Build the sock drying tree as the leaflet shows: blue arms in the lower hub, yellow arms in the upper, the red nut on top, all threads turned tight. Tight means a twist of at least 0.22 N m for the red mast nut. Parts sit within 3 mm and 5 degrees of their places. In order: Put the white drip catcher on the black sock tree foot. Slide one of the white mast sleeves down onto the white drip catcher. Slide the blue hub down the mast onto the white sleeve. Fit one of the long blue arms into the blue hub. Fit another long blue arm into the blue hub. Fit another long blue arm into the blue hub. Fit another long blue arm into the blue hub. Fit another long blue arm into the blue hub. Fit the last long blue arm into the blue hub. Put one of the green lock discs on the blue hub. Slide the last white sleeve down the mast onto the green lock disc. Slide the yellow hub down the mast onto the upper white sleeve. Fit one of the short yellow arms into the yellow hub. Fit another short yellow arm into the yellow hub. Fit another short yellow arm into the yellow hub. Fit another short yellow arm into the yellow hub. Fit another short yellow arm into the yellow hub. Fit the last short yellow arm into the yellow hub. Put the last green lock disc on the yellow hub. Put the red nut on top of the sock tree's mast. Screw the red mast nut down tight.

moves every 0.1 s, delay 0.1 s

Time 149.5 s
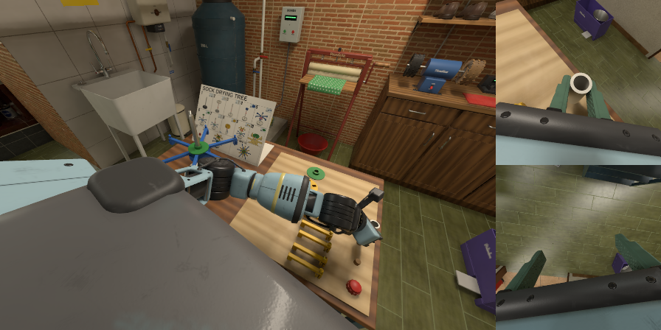C544 R631563231500600500514500599110e627542162 L591625318574565517522500402026e477590333 E539544

L465467519499492502500e475486517
L460472524500492501500e468487517
L458475525500492501500e465487516
L456477524499492501500e463487514
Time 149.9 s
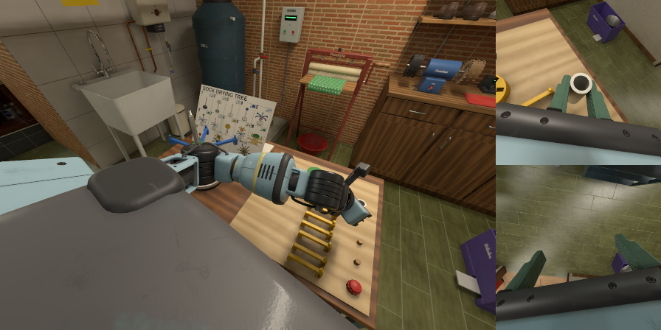C544 R631563231500600500514500599110e627542162 L574612327571566525533500406026e464584340 E539544

L456477524499492501500e462485512
L457477525500492501500
L456477525500492501500
L456476525499492501500
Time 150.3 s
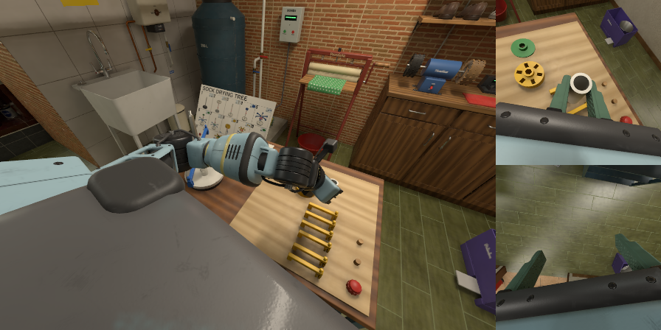C544 R631563231500600500514500599110e627542162 L555602337567567533544500410026e447578344 E539544

L457476525500493501500
L457477525500493501500e458478501
L456477525500492501500e458477498
L456476524500492500500e457478495
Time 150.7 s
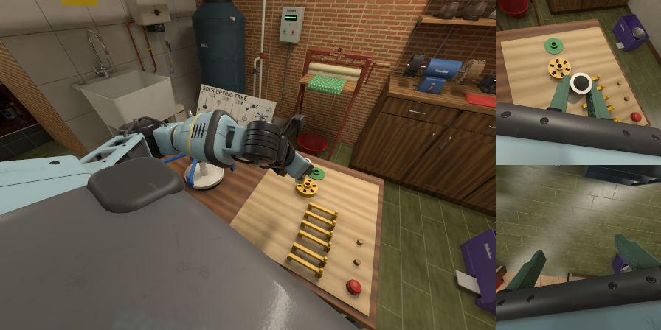C544 R631563231500600500514500599110e627542162 L539593346563568539552500415026e434572345 E539544

L456477524500492500500e458479492
L457477524500492500500e458479489
L457475524500492500500
L456476524500493500500
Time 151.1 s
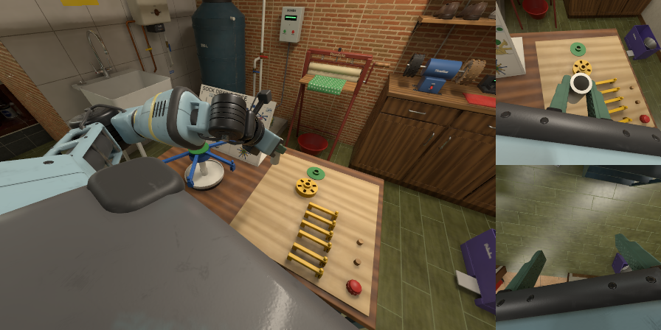C544 R631563231500600500514500599110e627542162 L520583356558568546562500422026e415562341 E539544

L456477525500492500500
L457476524501492500500
L457476524501492500500
L456476524500492499500
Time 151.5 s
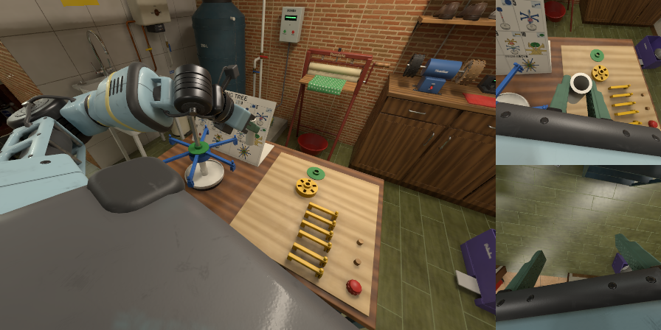C544 R631563231500600500514500599110e627542162 L501573366552567553571501429026e399553332 E539544

L456476524500493499500
L456477525501493500500
L456478525501492500500
L455480525501492499500
